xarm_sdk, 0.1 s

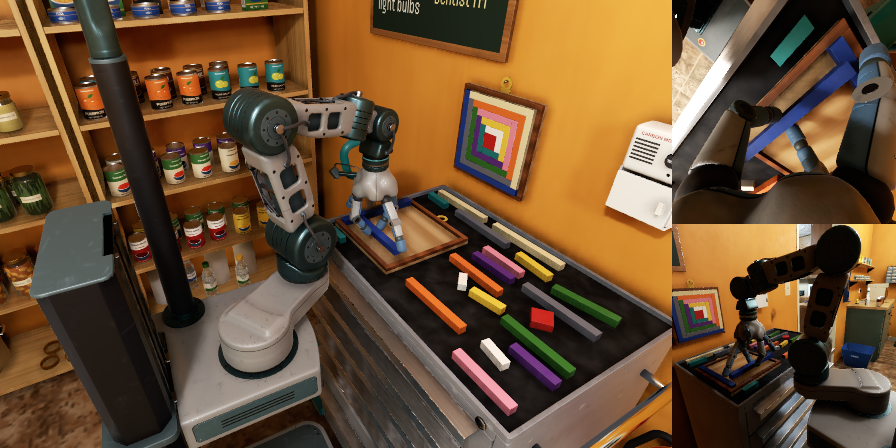R 407 151 1014, 0 -1 -100, 100 5 0, 15, tips 0 -17 157, 115 0 145, 0 17 157, -115 0 145. Base. Camera -34 -585 1567, 35 77 -54, 90 -43 -2
arm.set_servo_cartesian([407.0, 151.0, 1014.5, -179.9, 0.4, 92.6])
arm.set_gripper_position(81)
arm.move_thumb(0.0, -17.1, 157.1)
arm.move_index(115.1, 0.0, 145.1)
arm.move_middle(0.0, 17.2, 157.1)
arm.move_ring(-114.9, 0.0, 145.2)
base.move(0.0, 0.0, 0.0)

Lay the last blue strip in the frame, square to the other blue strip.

arm.set_servo_cartesian([408.1, 149.5, 1011.4, -180.1, -0.3, 92.6])
arm.set_gripper_position(3)
arm.move_thumb(0.0, -15.7, 156.6)
arm.move_index(115.2, 0.0, 145.1)
arm.move_middle(0.0, 14.4, 155.7)
arm.move_ring(-115.5, 0.0, 144.3)
